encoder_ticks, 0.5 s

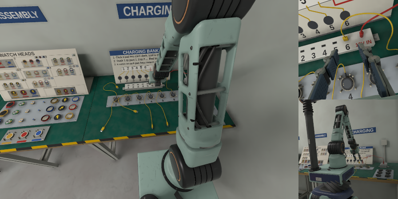R joints -6 23 -2 127 7 -6 -4, 566 28 98, 58 1 -82, 1 -100 -1, 48. Torso joints 322. Base. Camera -6 126 651, 60 -7 -79, -11 -99 0
1982,2312,2022,3498,2130,1981,2006,48,322,0,0,2048

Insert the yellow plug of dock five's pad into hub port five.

1912,2257,1917,3395,2088,2498,2014,48,322,0,0,2048
